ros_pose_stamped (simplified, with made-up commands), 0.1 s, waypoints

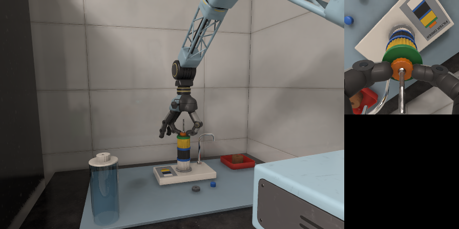R 844 27 196, -1 1 -100, 78 62 0, 22, tips 0 -24 157, 30 95 176, 0 22 159, -30 94 176. Camera -33 414 415, 93 -35 -13, -36 -93 -1
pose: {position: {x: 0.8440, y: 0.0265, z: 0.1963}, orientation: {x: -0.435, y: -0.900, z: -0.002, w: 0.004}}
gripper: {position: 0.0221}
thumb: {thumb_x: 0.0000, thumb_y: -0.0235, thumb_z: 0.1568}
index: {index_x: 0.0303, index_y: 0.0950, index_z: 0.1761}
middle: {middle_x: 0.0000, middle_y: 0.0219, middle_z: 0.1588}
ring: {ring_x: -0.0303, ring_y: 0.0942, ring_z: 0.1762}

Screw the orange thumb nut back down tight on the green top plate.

pose: {position: {x: 0.8435, y: 0.0272, z: 0.1972}, orientation: {x: -0.498, y: -0.867, z: -0.002, w: 0.002}}
gripper: {position: 0.0084}
thumb: {thumb_x: 0.0000, thumb_y: -0.0013, thumb_z: 0.1446}
index: {index_x: 0.0303, index_y: 0.0951, index_z: 0.1760}
middle: {middle_x: 0.0000, middle_y: -0.0123, middle_z: 0.1365}
ring: {ring_x: -0.0303, ring_y: 0.0944, ring_z: 0.1767}
